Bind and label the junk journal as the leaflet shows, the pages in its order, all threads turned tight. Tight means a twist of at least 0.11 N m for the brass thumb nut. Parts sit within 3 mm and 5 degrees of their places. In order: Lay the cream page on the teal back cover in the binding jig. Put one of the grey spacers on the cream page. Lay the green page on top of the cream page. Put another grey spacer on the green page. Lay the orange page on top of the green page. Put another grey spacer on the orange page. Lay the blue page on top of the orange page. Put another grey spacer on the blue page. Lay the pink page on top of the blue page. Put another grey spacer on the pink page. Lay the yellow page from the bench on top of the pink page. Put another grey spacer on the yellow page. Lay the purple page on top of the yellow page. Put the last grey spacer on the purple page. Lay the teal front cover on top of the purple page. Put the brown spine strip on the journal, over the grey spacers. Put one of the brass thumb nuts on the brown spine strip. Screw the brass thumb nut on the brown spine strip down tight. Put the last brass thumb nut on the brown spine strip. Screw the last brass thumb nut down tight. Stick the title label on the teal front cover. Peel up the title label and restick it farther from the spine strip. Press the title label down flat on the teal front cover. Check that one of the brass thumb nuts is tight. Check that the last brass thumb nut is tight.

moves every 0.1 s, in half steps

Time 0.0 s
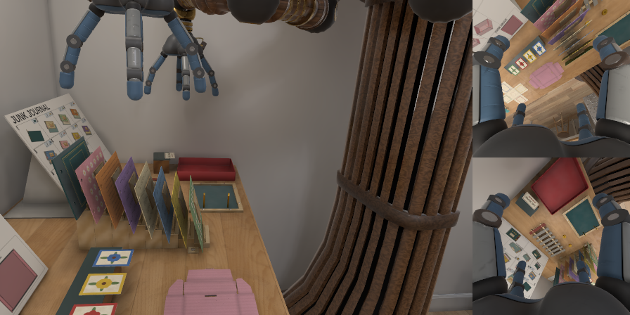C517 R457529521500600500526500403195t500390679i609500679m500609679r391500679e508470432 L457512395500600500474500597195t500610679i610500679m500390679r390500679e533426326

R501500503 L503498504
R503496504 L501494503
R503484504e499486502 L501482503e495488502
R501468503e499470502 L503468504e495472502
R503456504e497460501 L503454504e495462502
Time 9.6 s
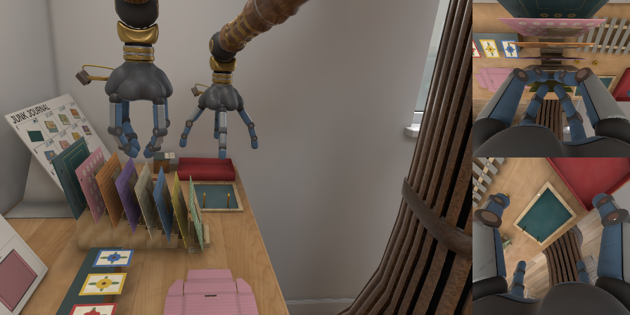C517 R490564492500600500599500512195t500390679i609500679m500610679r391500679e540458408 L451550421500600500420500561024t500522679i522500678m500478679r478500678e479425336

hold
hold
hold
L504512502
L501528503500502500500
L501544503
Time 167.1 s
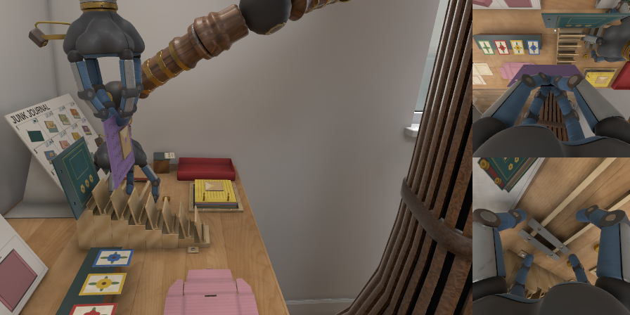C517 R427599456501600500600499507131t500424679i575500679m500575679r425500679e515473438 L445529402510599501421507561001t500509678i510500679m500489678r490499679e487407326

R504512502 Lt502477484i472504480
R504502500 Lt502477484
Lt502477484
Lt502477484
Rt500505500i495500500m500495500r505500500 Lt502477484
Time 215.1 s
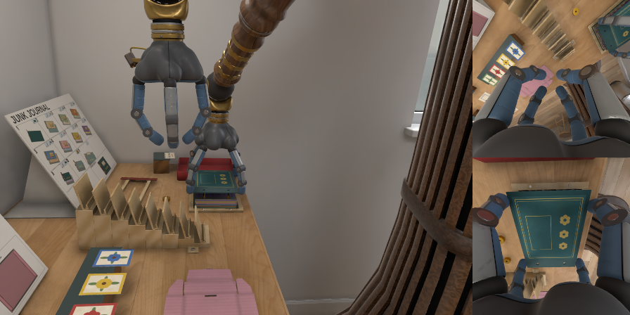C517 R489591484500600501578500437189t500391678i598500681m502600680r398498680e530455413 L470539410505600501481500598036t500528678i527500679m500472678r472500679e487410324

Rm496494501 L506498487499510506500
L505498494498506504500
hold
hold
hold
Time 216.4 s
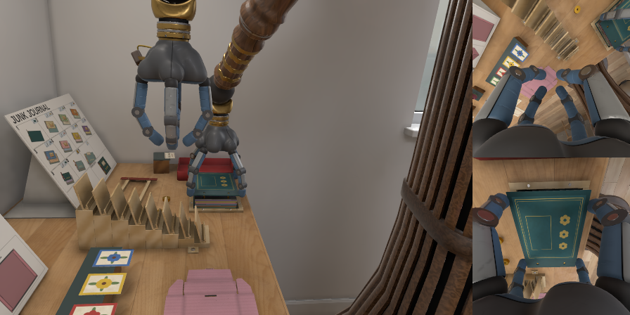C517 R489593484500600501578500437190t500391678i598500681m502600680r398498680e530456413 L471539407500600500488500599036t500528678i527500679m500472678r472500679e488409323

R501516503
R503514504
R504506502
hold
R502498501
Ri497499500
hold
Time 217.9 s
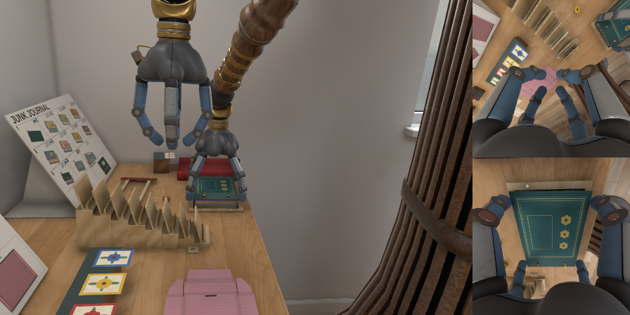C517 R489595484500600501578500437194t500393679i607500679m500607679r392500679e530459414 L471539407500600500488500599036t500528678i527500679m500472678r472500679e488409323

hold
hold
hold
R501486503t500501500i499500500m500499500r501500500
R494470504500498500500t500504500i497500500m500497500r504500500
R466462510500488500500t500509500i492500500m500492500r509500500
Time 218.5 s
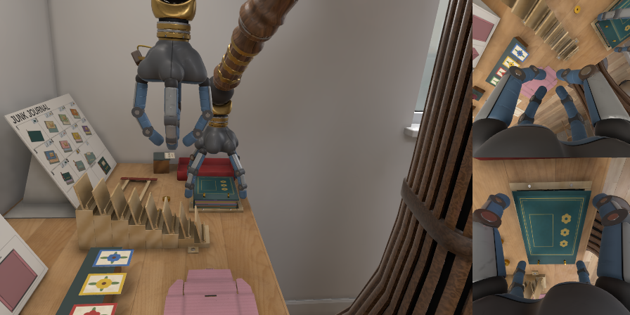C517 R488592484500600501578501437195t500392679i609500679m500608679r392500679e530456414 L471539407500600500488500599036t500528678i527500679m500472678r472500679e488409323

R438462517500478500500t500512500i488500500m500488500r512500500
R418470522500474500500t500510500i489500500m500489500r512500500
R407478526500472500500t500507500i489500500m500489500r512500500 L501500503
R406484528500470500500t500505500i489500500m500489500r512500500
R408486529500470500500t500505500i489500500m500489500r512500500
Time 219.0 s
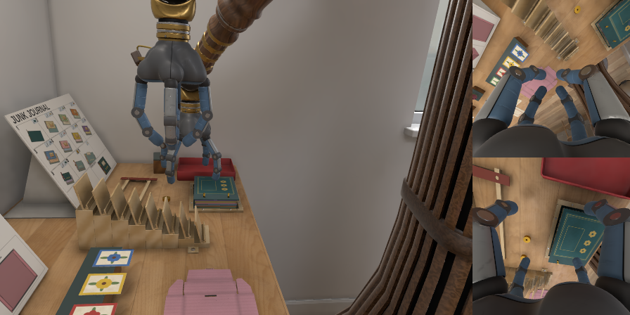C517 R468585489500600501590500456167t500406679i593500679m500592679r409500679e521456422 L471539407500600500488500599036t500528678i527500679m500472678r472500679e488409324

R409492531499470502500t500506500i489500500m500489500r512500500
R407498535499468502500t500507500i489500500m500489500r505500500
R408504538499468502500t500508500i496500500m500496500r505500500
R412508539499470502500t500509500i496500500m500496500r504500500
R414510538498470504500t500509500i497500500
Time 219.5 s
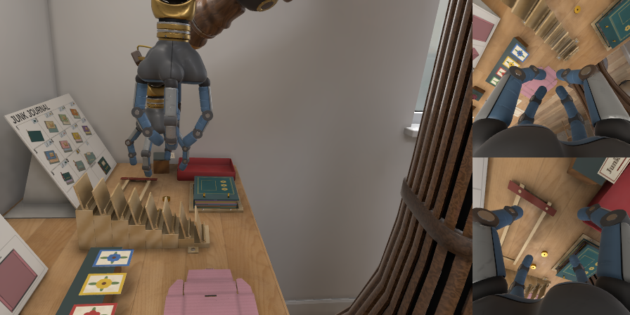C517 R440585499501600501599499488140t500418679i579500679m500578679r422500679e509463441 L471539407500600500488500599036t500528678i527500679m500472678r472500679e488409323

R420512537498470504500t500499500i494500500m500494500r505500500
R434516530498476504500t500498500i499500500m500499500r501500500
R454520522498484504500t500503500i499500500
R476520513498492504500t500505500i496500500m500496500r504500500
R496518505t500502500i501500500m500501500r499500500
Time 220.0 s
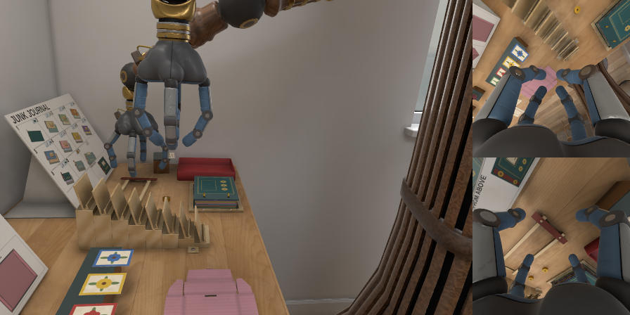C517 R424590506501600500600499508134t500422679i575500679m500575679r425500679e503470459 L471539407500600500488500599036t500528678i527500679m500472678r472500679e488409323

Rt500501500i498500500m500498500r502500500
Ri502500500m500502500r498500500
Rr498500500
R502500501
hold
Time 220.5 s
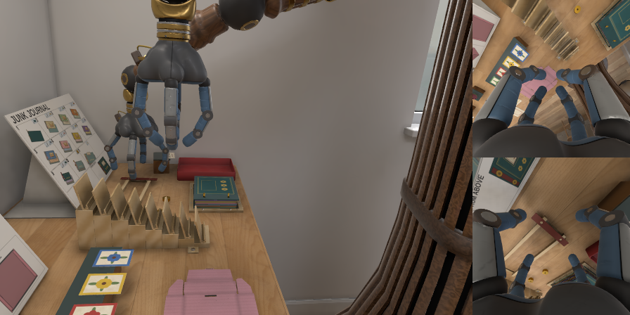C517 R424592506500600500600500508131t500424679i575500679m500575679r425500679e503470459 L471539407500600500488500599036t500528678i527500679m500472678r472500679e488409323

hold
hold
hold
R504508502
R505522503
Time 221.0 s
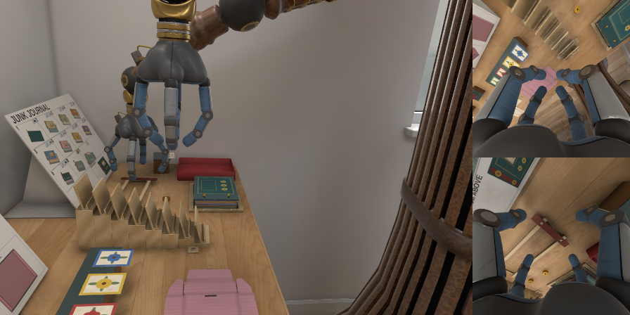C517 R423593506500600500600500508131t500424679i575500679m500575679r425500679e503471460 L471539407500600500488500599036t500528678i527500679m500472678r472500679e488409323

R505534503
R504538502
R504528502
R504516502501502503500
R504506502
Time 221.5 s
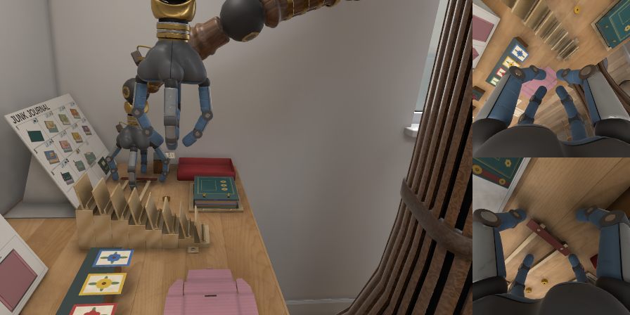C517 R424601506500600500600500507131t500424679i575500679m500575679r425500679e504477464 L471539407500600500488500599036t500528678i527500679m500472678r472500679e488409323

R503500499500500500500
R502498501
Rt500502500i498500500m500497500r503500500
Rt500504500i495500500m500495500r505500500
Rt500504500r505500500
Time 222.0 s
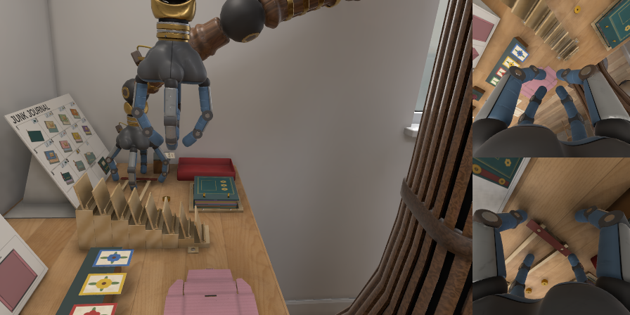C517 R424601506500600500600500507126t500426679i572500679m500572679r428500679e504477464 L471539407500600500488500599036t500528678i527500679m500472678r472500679e488409323

Rt500505500i495500500m500495500r505500500
Rt500505500
Rt500503500i495500500m500495500r505500500
Ri499500500m500499500r501500500
Rt500503499i496500499m500496499r504500499
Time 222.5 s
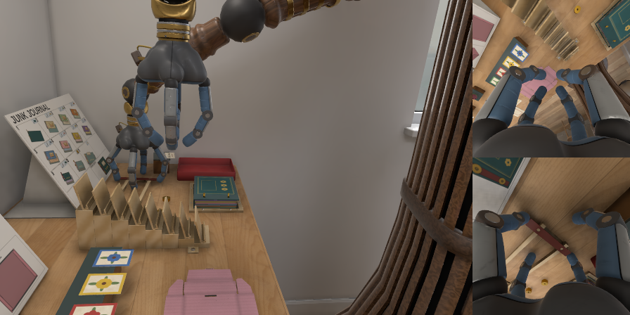C517 R424601506500600500600500507118t500431679i568500679m500568679r433500679e504477464 L471539407500600500488500599036t500528678i527500679m500472678r472500679e488409323

Rt500505499i494500499m500493499r506500499
Rt500504499i496500499m500495499r504500499
Ri498500500m500495500r502500500
Rt500503500i501500500m500496500r499500501
Rt500502500m500497500
R504494502i502500500m500497500r498500500
R504480502r498500500
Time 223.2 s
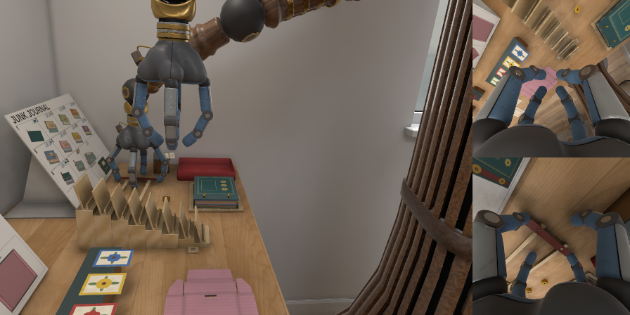C517 R424601506500600500600500507117t500431679i564500678m500568679r436500679e504477464 L471539407500600500488500599036t500528678i527500679m500472678r472500679e488409323

R511466496t500501500i502500501m500498500
R536460480
R566462461500498500500
R584470450
R593482445501498498500
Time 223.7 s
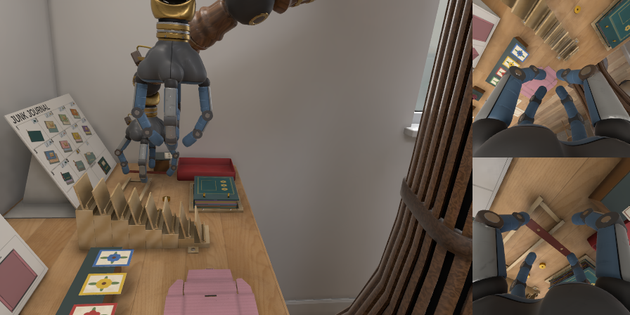C517 R433593500499600500600501508117t500431679i566500679m500568679r434500679e508467445 L471539407500600500488500599036t500528678i527500679m500472678r472500679e488409323

R595490446501498498500
R593492445501498498500r499500500e549488422
R593490445499496497500e555488424
R596490445e554484431
R596490445
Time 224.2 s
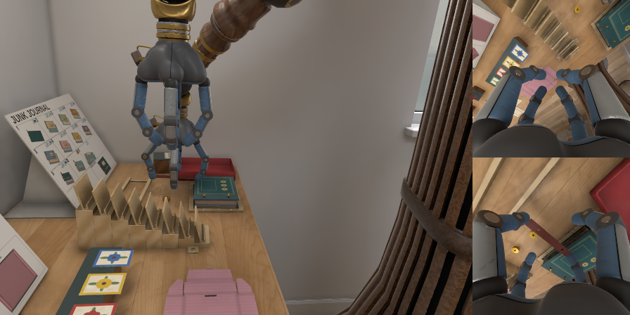C517 R459589485499600500599501510117t500431679i566500679m500568679r434500679e523461421 L471539407500600500488500599036t500528678i527500679m500472678r472500679e488409323

R594490444501498498500
R593490445
R588490447499498497500i501500500
R577492455
R561494467499498497500
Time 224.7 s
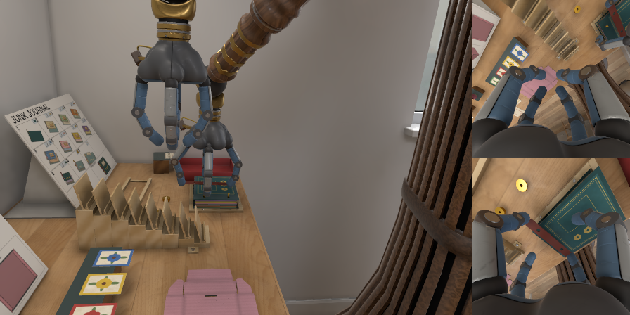C517 R483587470499600500599501512117t500431679i566500679m500568679r434500679e540454405 L471539407500600500488500599036t500528678i527500679m500472678r472500679e488409324

R542496478
R527496486
hold
R504500500
hold
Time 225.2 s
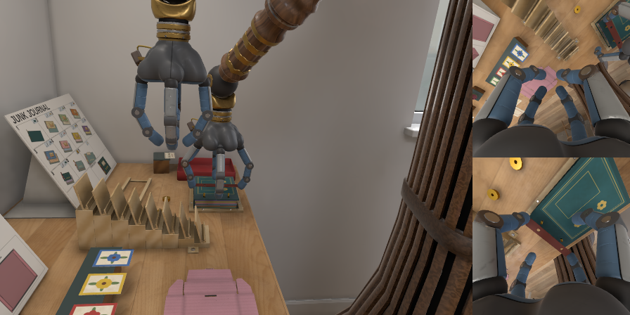C517 R491586465500600500599500512117t500431679i567500679m500568679r434500679e545453401 L471539407500600500488500599036t500528678i527500679m500472678r472500679e488409324

hold
R502498501
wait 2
R503506504
R502516505502500501500
R501522507
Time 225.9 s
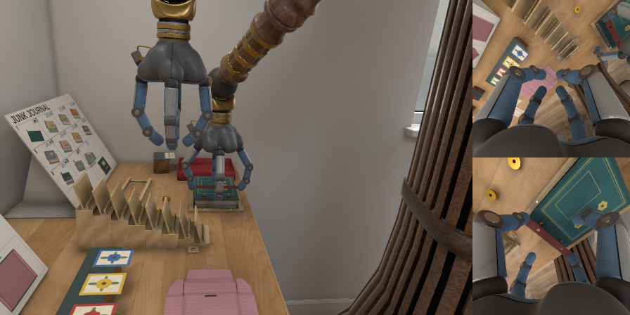C517 R491588465500600500599500512117t500431679i567500679m500568679r434500679e545454402 L471539407500600500488500599036t500528678i527500679m500472678r472500679e488409324

R502524505
R503520504
R504514502502500501500
R504508502505500503500
R503504499505500503500t500501500m500499500
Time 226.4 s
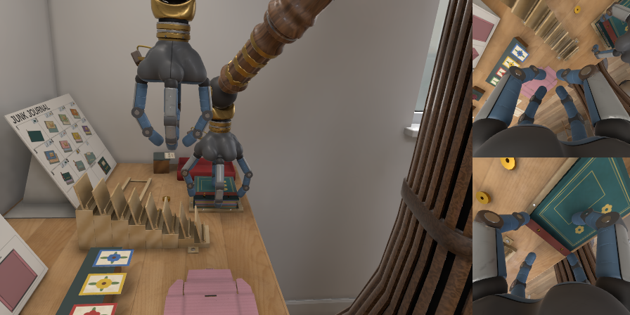C517 R491593466499600502599501512117t500431679i567500679m500568679r434500679e546458402 L471539407500600500488500599036t500528678i527500679m500472678r472500679e488409324

hold
Rt500499500m500501500
Rt500498500i502500500r498500500
Rt500498500i503500500m500502500r497500500
Rt500497500i504500500m500503500r496500500
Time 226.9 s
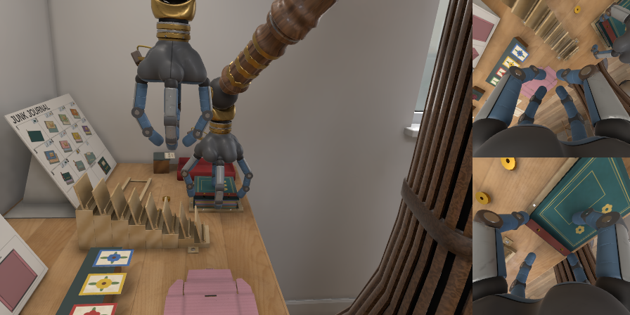C517 R491593466499600504599501512120t500430679i568500679m500569679r433500679e547458402 L471539407500600500488500599036t500528678i527500679m500472678r472500679e488409324

Rt500494500i507500500m500506500r493500500
Rt500495500i507500500m500506500r493500500
Rm500504500
hold
hold
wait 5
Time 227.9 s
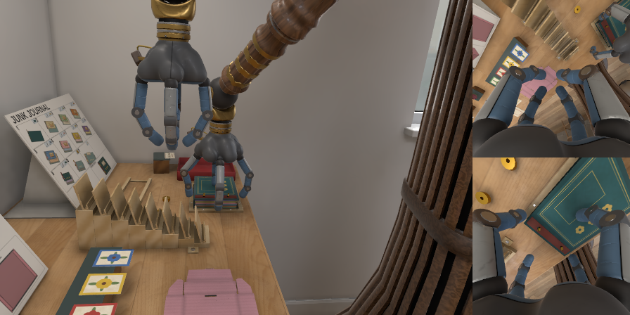C517 R491593466499600504599501512132t500424679i576500679m500575679r425500679e547458402 L471539407500600500488500599036t500528678i527500679m500472678r472500679e488409324

R503484504
R504470506500498500500t500503500i498500500m500497500r503500500
R511462519500488500500t500508500i492500500m500492500r509500500
R518462536501478498500t500512500i488500500m500488500r512500500
R522474546501470498500t500512500i488500500m500488500r512500500 L504498502
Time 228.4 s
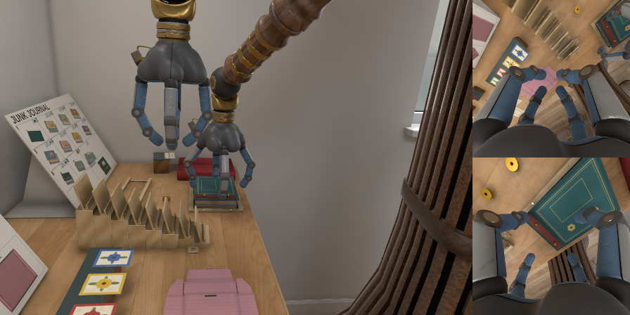C517 R493586470499600504598500521117t500431679i569500679m500569679r432500679e547455400 L471539407500600500488500599036t500528678i527500679m500472678r472500679e488409324

R523488553498466499500t500512500i488500500m500488500r512500500
R526492557498466499500t500512500i488500500m500488500r512500500
R526492555498466499500t500512500i487500500m500488500r512500500 L501500503
R525492554498466499500t500512500i487500500m500487500r512500500 L498508513500494500500
R525494554500466500500t500512500i487500500m500487500r512500500 L494520526500486500500
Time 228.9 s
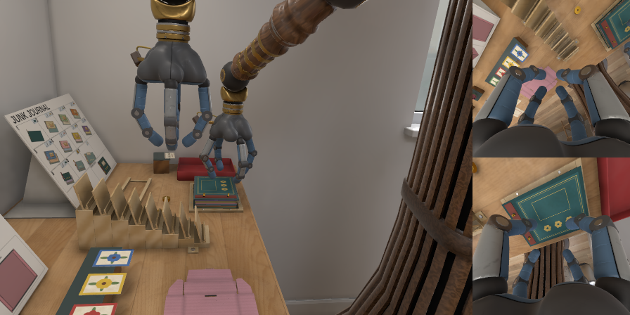C517 R499583483498600502587500549084t500449679i553500679m500552679r448500679e547464403 L471539407500600500487500599036t500528678i527500679m500472678r472500679e487410324

R526494555501466498500t500512500i487500500m500487500r512500500 L486538547500478500500
R526492555499466497500t500513500i487500500m500487500r512500500 L478552563500470500500
R523494553498466499500t500513500i487500500m500487500r512500500 L476560573500464500500
R524494556498466499500t500506500i492500500m500492500r512500500 L476562573499462502500
R526492555498466499500t500505500i493500499m500493499r505500500 L477562571499464502500
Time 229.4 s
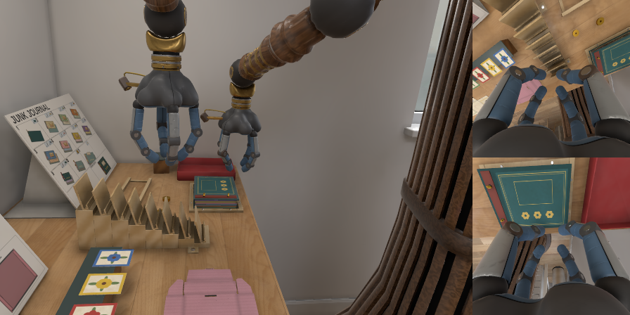C517 R505581497499600501566500575044t500469679i533500680m500533680r466500679e546476408 L465553422501600500462500592036t500528678i527500679m500472678r472500679e477425340

R527492553500466500500t500501500i498500499m500498499 L477562574501464503500
R526494551500468500500t500505499i494500498m500494498r504500498 L477562574501462503500
R525494550499470497500t500501500i498500500m500498500r503500500 L476562573501464503500
R519494543498474499500t500503499i496500499m500497499r504500499 L475562570501464503500
R515496534498480499500t500499500i500500501m500501501r500500501 L477562565501466503500
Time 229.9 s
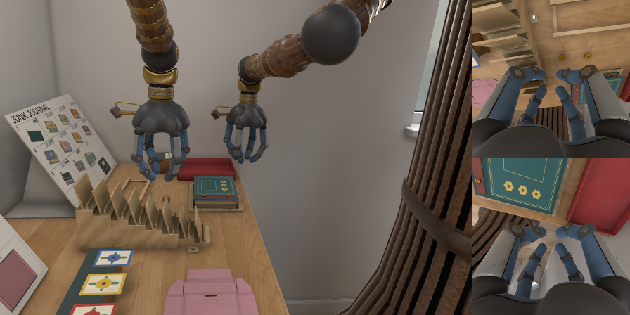C517 R511579512500600500538500593034t500473679i527500678m500527678r473500678e544488415 L457573444501600499429501571036t500528678i527500679m500472678r472500679e472444359

R511496523500486500500 L486560547501476503500
R509498513500492500500 L493556528501488503500
L497540510
L501524503
R502498501500500500500 L501510498
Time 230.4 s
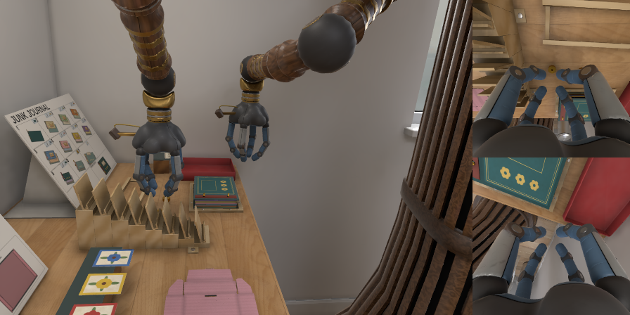C517 R513579515500600500531500595036t500472679i527500679m500528679r472500679e544491418 L454586451500600499421501562036t500528678i527500679m500472678r472500679e472455368

hold
L502498501
hold
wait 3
L504498502500498500500
hold
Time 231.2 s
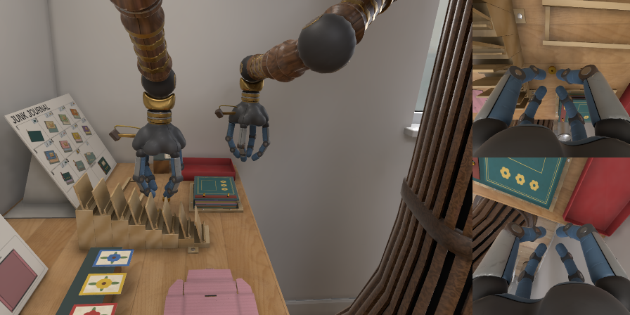C517 R513579516500600500531500595036t500472679i527500679m500528679r472500679e544491418 L454586450500600500421500562036t500528678i527500679m500472678r472500679e472455368

R502500501 L502498501500500500500
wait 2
R502500501
hold
L504502502
L504512502
L503524504
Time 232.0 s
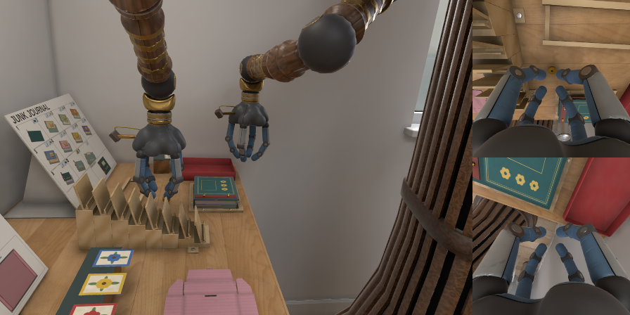C517 R513579515500600500531500595036t500472679i527500679m500528679r472500679e544491418 L454588451500600500421500562036t500528678i527500679m500472678r472500679e472456368

L501538503
L501548503
L503546504
L504538502
L502526501
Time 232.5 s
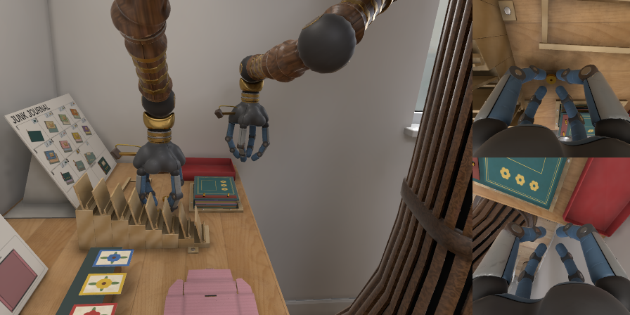C517 R513579516500600500531500595036t500472679i527500679m500528679r472500679e544491418 L454598451501600500421501562036t500528678i527500679m500472678r472500679e474465372

L502516501
L504508502
hold
hold
Lt500498500i498500500m500502500r502500500
Lt500493500i492500500m500508500r508500500
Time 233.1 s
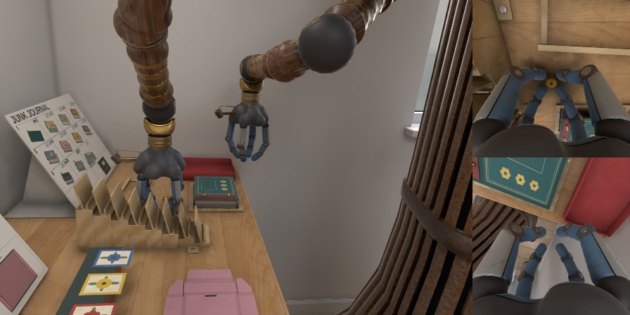C517 R513579515500600500531500595036t500472679i527500679m500528679r472500679e544491418 L454602451500600500421500562036t500528678i527500679m500472679r473500679e475466372

Lt500489500i489500500m500511500r511500500
Lt500489500i490500500m500511500r511500500
Lt500498499i495500498m500505498r505500498
Lt500496496i491500494m500509494r509500494
Lt500492494i485500491m500514491r514500491
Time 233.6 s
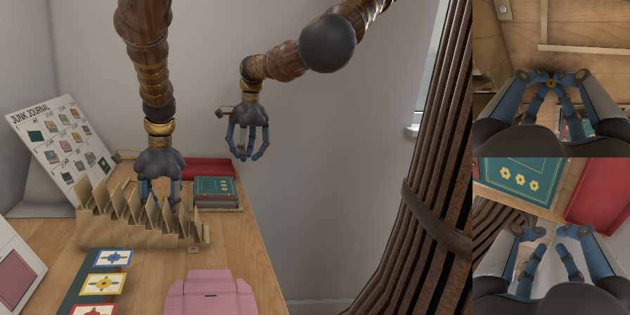C517 R513579515500600500531500595036t500472679i527500679m500528679r472500679e544491418 L454602451500600500421500562020t500520679i519500679m500480679r481500679e475466372

Li487500492m500513493
L502498501m500511494r513500493
hold
Lm499511494
hold
hold
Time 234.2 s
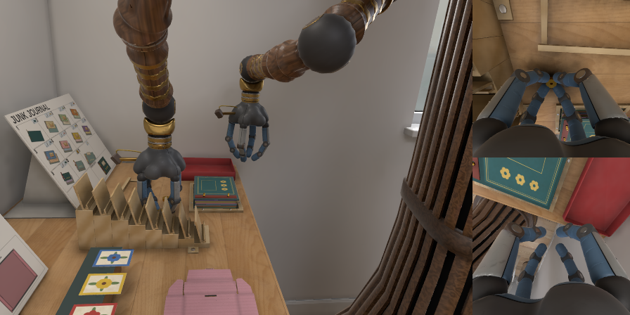C517 R513579515500600500531500595036t500472679i527500679m500528679r472500679e544491418 L454602451500600500421500562018t500519678i518500678m500482678r481500678e475466372

L502482501
L505462503
L518440509
L535426515
L560438527
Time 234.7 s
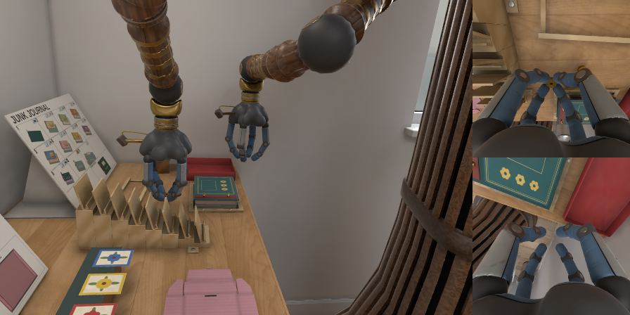C517 R513579515500600500531500595036t500472679i527500679m500528679r472500679e544491418 L459588453499600500421499561018t500519678i518500678m500482678r481500678e473458370

L584460539
L593472543
L589476541i488499494r513502493
L576482535
L558490526
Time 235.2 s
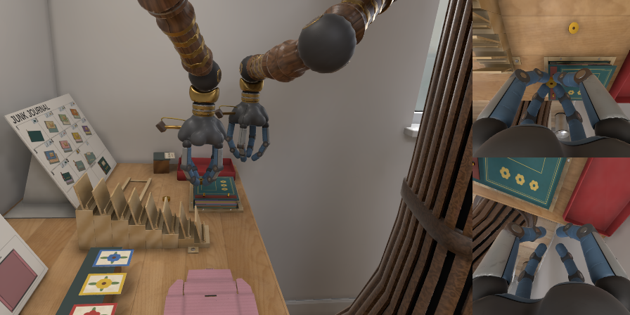C517 R513579516500600500531500595036t500472679i527500679m500528679r472500679e544491418 L481582464499600500421500562018t500519678i519500678m500482678r481501678e472454377

L535502515
L515512505
L505510503
hold
hold
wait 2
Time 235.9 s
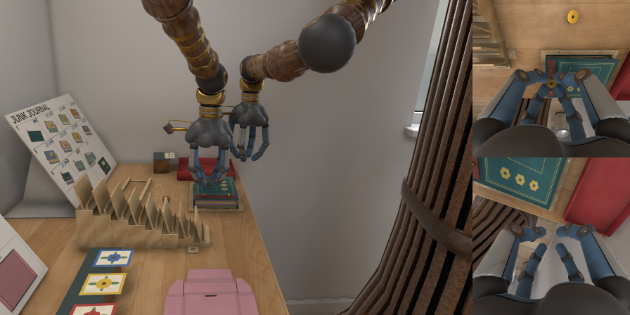C517 R513579516500600500531500595036t500472679i527500679m500528679r472500679e544491418 L484584465500600500421500562018t500519678i519500678m500482678r481501678e472456379

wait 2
L500504500
L496512498
L494518499
L493522501
L496520500
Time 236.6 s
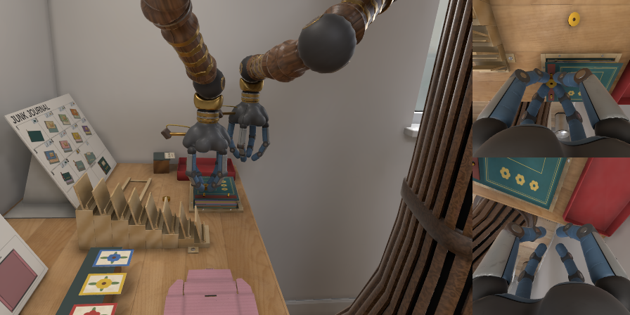C517 R513579516500600500531500595036t500472679i527500679m500528679r472500679e544491418 L483587465500600500421500562018t500519678i519500678m500482678r481501678e473459380

L498516499
L500512500
L502510501
hold
hold
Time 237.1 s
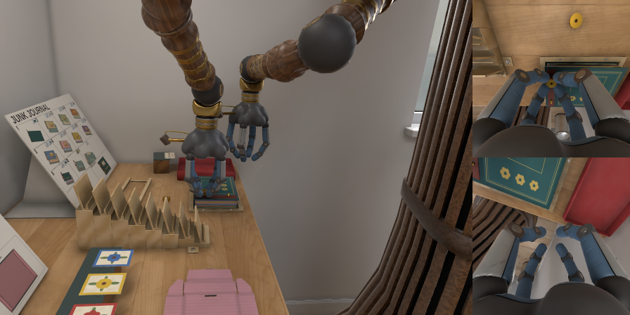C517 R513579516500600500531500595036t500472679i527500679m500528679r472500679e544491418 L482591465500600500421500562018t500519678i519500678m500482678r482501678e473461380

hold
Lm498511494
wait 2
Lt500496498i494499497m499505497r506501497
Lt500501500i499500500m501500500r501500500
Li501500500m500499500r499500500
Lt500502500i502500500m500499500r499500500
Li502500499m500498499r498500499
Lt500503500i503500500m500497500r497500500
Lt500505500i506500500m500494500r494500500
Lm500494501r494500501
Lt500503501
